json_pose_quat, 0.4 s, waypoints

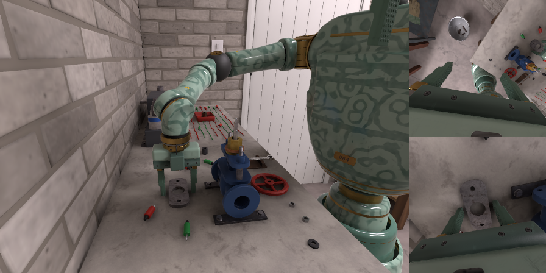R 602 -160 13, 0 0 -100, -94 34 0, 66. L 513 231 356, 0 0 -100, 0 -100 0, 110. Base. Camera 771 288 334, -45 -82 -35, -88 48 0
{"right": {"position": [0.602, -0.160, 0.013], "rotation": [0.003, -0.574, 0.819, 0.001], "gripper": 0.066}, "left": {"position": [0.513, 0.231, 0.356], "rotation": [0.000, 1.000, 0.000, -0.001], "gripper": 0.110}, "base": [0.000, 0.000, 0.000]}

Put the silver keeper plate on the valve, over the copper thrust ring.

{"right": {"rotation": [0.000, -0.570, 0.822, -0.004], "gripper": 0.036}, "base": [0.000, 0.000, 0.001]}
